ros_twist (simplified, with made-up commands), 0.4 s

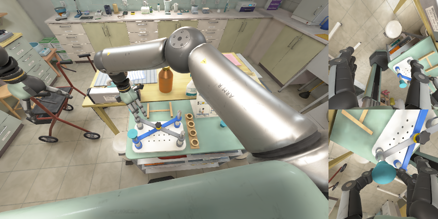R 539 100 238, -9 -7 -99, -82 -56 11, 29, tips 0 -24 143, 23 78 145, 0 23 145, -23 79 145. L 517 430 365, -1 0 -100, 65 -76 -1, 126, tips 0 76 145, 23 -74 147, 0 -74 147, -23 -74 147. Base. Camera 129 -8 760, 59 -10 -80, -16 -99 0

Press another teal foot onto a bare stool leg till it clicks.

right_twist: {linear: {x: -0.001, y: -0.005, z: 0.000}, angular: {x: -0.01, y: 0.00, z: 0.00}}
right_gripper: {position: 0.014}
right_thumb: {thumb_x: 0.000, thumb_y: 0.000, thumb_z: 0.000}
right_index: {index_x: 0.000, index_y: 0.000, index_z: 0.000}
right_middle: {middle_x: 0.000, middle_y: 0.000, middle_z: 0.000}
right_ring: {ring_x: 0.000, ring_y: 0.000, ring_z: 0.000}
left_twist: {linear: {x: 0.000, y: 0.000, z: 0.000}, angular: {x: 0.00, y: 0.00, z: 0.00}}
left_gripper: {position: 0.126}
left_thumb: {thumb_x: 0.000, thumb_y: 0.000, thumb_z: 0.000}
left_index: {index_x: 0.000, index_y: 0.000, index_z: 0.000}
left_middle: {middle_x: 0.000, middle_y: 0.000, middle_z: 0.000}
left_ring: {ring_x: 0.000, ring_y: 0.000, ring_z: 0.000}
cmd_vel: {linear: {x: 0.000, y: 0.000}, angular: {z: 0.000}}
